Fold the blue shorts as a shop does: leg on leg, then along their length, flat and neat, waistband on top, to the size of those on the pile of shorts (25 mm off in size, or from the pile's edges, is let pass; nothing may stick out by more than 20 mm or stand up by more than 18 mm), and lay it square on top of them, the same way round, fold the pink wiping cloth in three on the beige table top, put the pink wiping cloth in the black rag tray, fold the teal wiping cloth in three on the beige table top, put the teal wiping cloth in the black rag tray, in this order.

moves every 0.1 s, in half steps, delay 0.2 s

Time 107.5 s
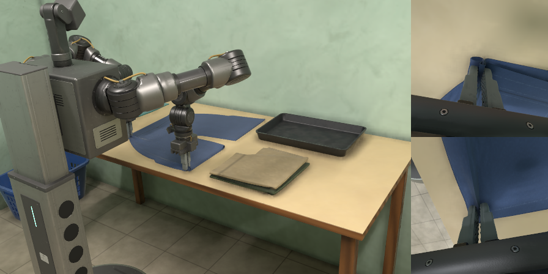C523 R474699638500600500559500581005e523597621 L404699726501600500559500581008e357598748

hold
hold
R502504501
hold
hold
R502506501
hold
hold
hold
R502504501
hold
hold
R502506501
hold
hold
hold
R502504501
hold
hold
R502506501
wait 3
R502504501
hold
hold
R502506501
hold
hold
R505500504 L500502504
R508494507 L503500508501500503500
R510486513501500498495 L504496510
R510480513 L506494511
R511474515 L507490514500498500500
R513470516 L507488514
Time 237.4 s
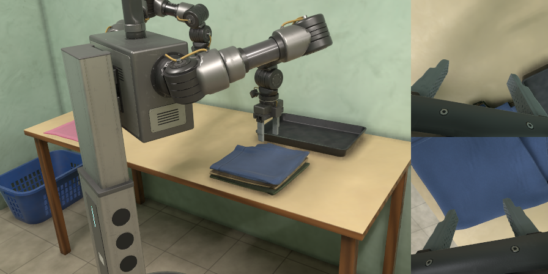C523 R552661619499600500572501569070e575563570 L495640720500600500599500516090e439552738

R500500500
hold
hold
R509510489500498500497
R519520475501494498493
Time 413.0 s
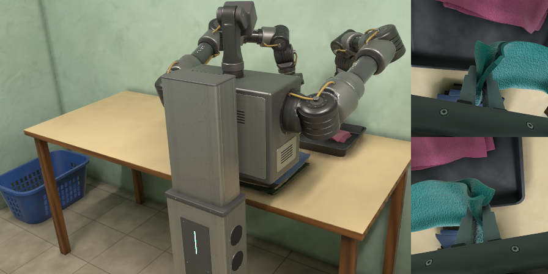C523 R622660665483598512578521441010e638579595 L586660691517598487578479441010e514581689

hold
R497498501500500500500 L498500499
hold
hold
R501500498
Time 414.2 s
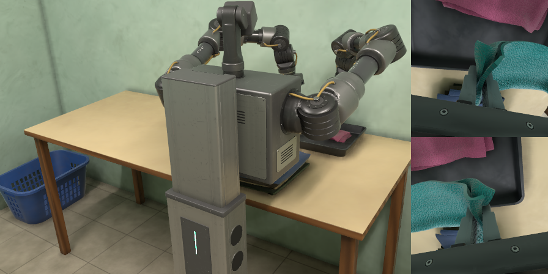C523 R622661665483598512578521441012e638580595 L586661691516598487578479441011e514582690

R485542515500498500495 L485542515500498500495
R484544517503498499495 L482546517500498500495
R488546514501498498495 L485546515500498500495
R489546511500498500500 L487546512
R490544509 L492544510
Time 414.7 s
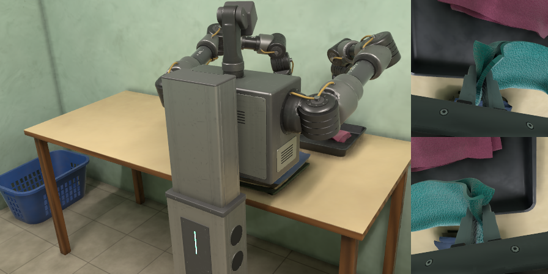C523 R618671669484598513578521442010e636587600 L583671695517598487578479442010e512589693

R495542507 L493544506
R497540503 L496540505501498498500
R499540502 L495540502
R499538502 L497536503
R499536502501498498500 L497536501500498500500
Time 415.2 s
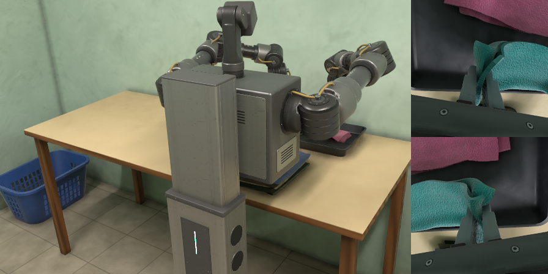C523 R617682670483598512579521442010e635595603 L581682697517598488579479442010e510596695

R497534501 L497532501
R499530502 L497530501
R500526500 L497526503
R501522498 L497524503
R503518497 L497518501
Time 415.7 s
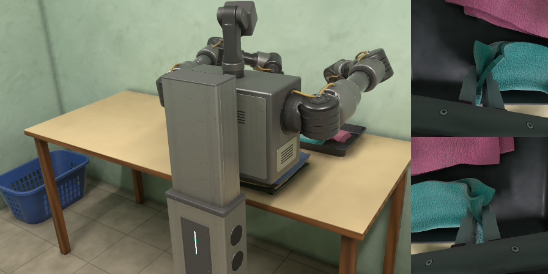C523 R616690671484598512579520442010e635601604 L580690697517598488579479442010e511601696

R503514497500498500500 L497514501
R503510497 L499510502
R502508496 L499508502
hold
hold
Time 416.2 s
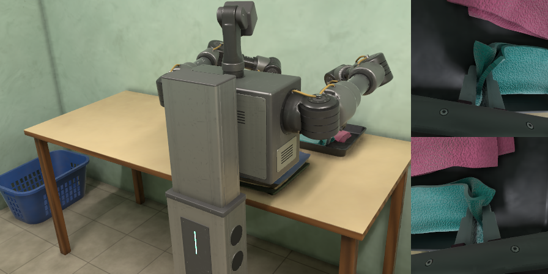C523 R617694671483598512579521443010e635603604 L580694698517598488579479442010e511603696

hold
R503500499499500497510 L497502501501500503510
R505502498497500497512 L495504502504500506512
R508502497494500493500 L494504504505500509500
R509502495494500493509 L493502506505498509520
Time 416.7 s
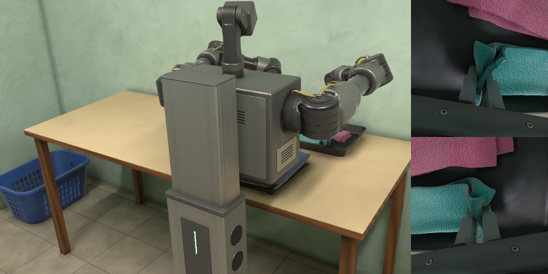C523 R617695670484598512579520442021e635603604 L579695698516598489579481442010e512603696

R507500494495500491500 L493500506505500509500
R507500494495500491509 L491500505506500507508
R507500494495500491500 L492500503506500507500
R509500495494500493508 L491500505506500507509
R507500494494500493500 L491500507505500509500
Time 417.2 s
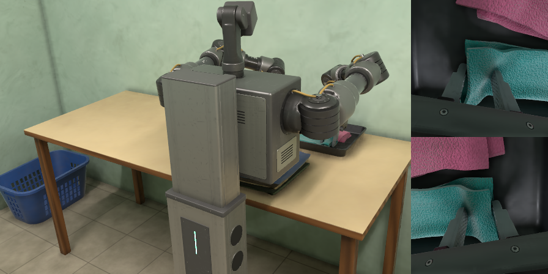C523 R619695669491599507580511441039e632602607 L577695699509599493580489442038e515602694

R507500492494500493508 L491500507506500507508
R510500491496500494500 L491498505504500506500
R509498493496500494508 L491498505504500506507
R509498493496500494500 L491498505504500506500
R509498495496500494503 L491498507504500506504
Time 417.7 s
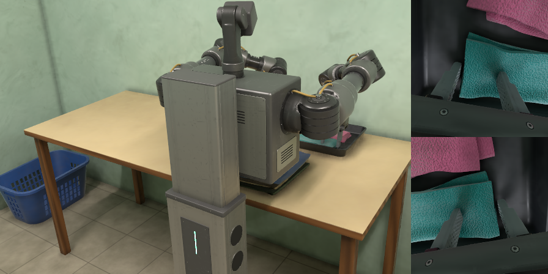C523 R622695667496600503581505441063e629601608 L575695701503600497581496441062e517601692

R507498494496500494500 L491498505504500506500
R504498495 L494500504
R503500497
L499500502
hold
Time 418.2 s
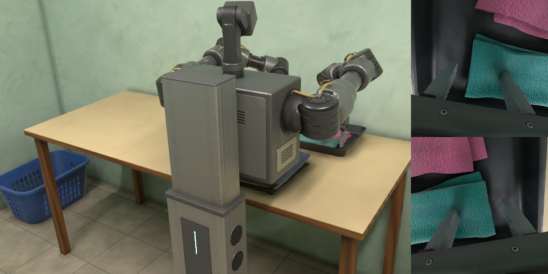C523 R623695666500600500581500441066e628600609 L574695702500600500581500441066e519600692

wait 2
R500490500 L500490500
R500480500 L500480500
R500466500 L500466500
R498460499 L499460497
R500452500 L500452500e493462497
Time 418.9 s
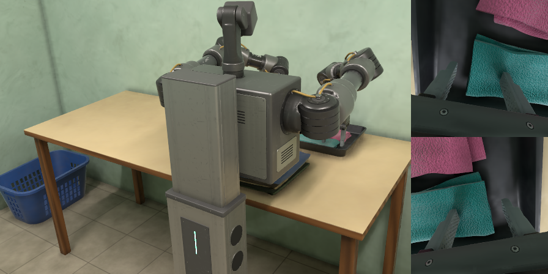C523 R623692666500600500581500441066e628598609 L574692702500600500581500441066e518598692

R500450500498500499503 L499450502500500500503e493460495
R504448502 L501448503
R505448504500500500508 L502448505500500500505
R508446507 L504446510
R511448509500500500506 L505448513500500500507
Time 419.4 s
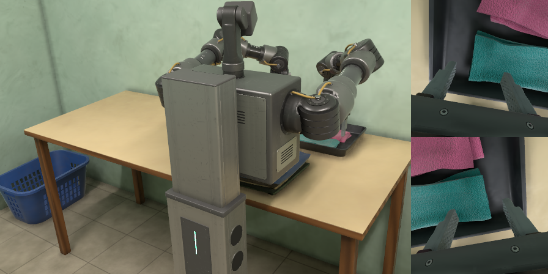C523 R624680666500600500581499441074e627590608 L574680702500600500581500441073e517589690

R514446512 L508446516
R516448513500500500507 L510446517500500500506
R516450513 L509450519
R516454513500500500503 L509454519500500500504
R515462511 L508462516
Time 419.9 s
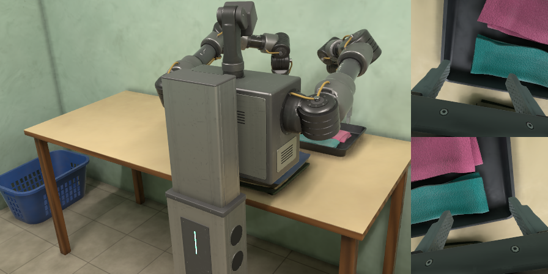C523 R627667669500600500581500441087e623583608 L575667706500600500581500441086e519582687

R511474509 L505472513
R507486505 L503484508
hold
hold
hold
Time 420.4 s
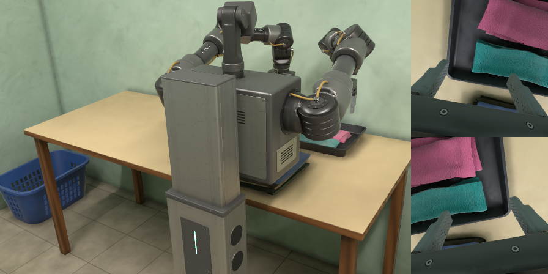C523 R630660671500600500581500441090e619581610 L577659709500600500581500441090e521579684

R495492491 L492492494
R488482482500500500504e514472482 L481484488502500501504e476476505
R482472471 L470474479e462464508
R475468462500500500507 L461468473500500500507e453460509
R470464453 L455464467e446460510
R467462448500500500503e526448452 L450464464500500500503e441456508
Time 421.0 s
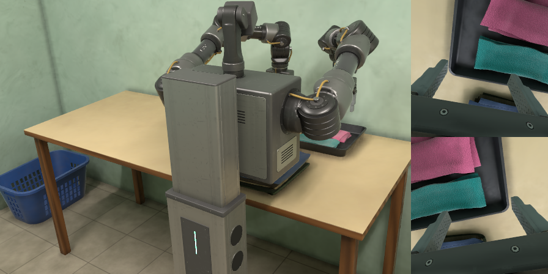C523 R627656667500600500581500441097e624575604 L573656707500600501581501441097e514573686

R463464444e522448451 L444464458e437458506
R460466440499500502500e523458453 L443466455e439464505
R458470439e525468456 L444470453e440460499
R460474440499500502505e519466458 L445476454499498502505e446460495
R460478438e515468459 L444480451e445468497
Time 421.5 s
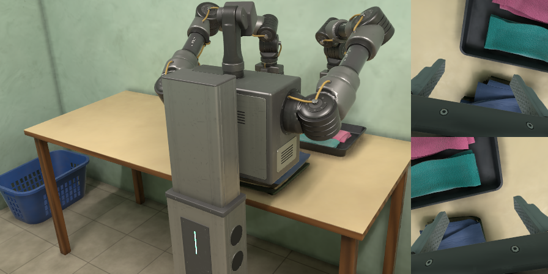C523 R618647654500600500581500441100e630563592 L560647696500600501581500441100e498563687

R459480438 L443480449e444478501
R455480436 L441480448e444482501
R455482436498500499504 L442482446498502499503e446484500
R458484439 L446486448
R460488445 L450488449
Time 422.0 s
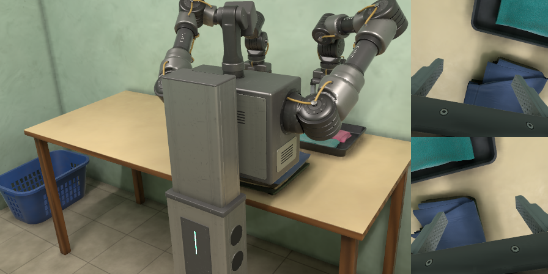C523 R607642638500600500581500441109e634557582 L546642684500600501581501442108e484556687

R464490451 L455492456499500502500
R468494457499500502500 L462494461
R474498463 L472496469
R481500473 L478498476
R489500485 L486500486
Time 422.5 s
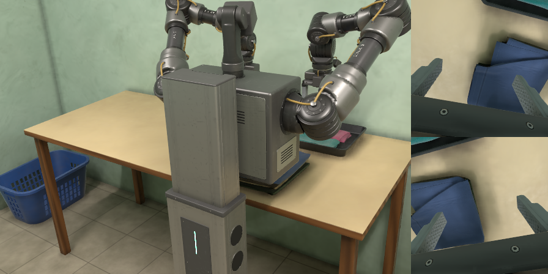C523 R597639624500600500581500441109e636554577 L534640672500600501581501441108e476554686

hold
hold
hold
hold
hold
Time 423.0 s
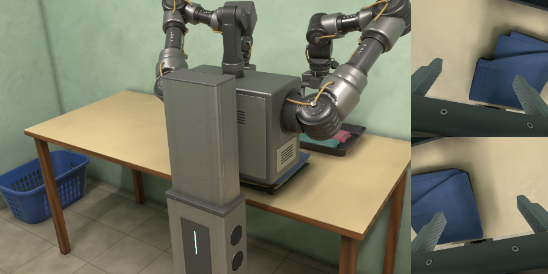C523 R596639622500600500581500441109e636554577 L532640670500600501581501441108e474554686

hold
hold
hold
hold
hold
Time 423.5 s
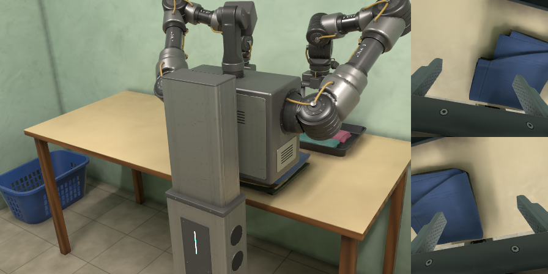C523 R596639622500600500581500441109e636554577 L532640670500600500581501441108e474554686

hold
hold
hold
hold
hold
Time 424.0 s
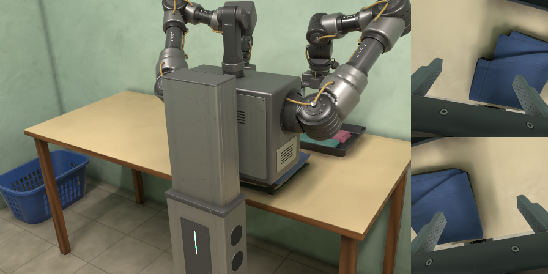C523 R596639622500600500581500441109e636554577 L532640670500600500581501441108e474554686

done
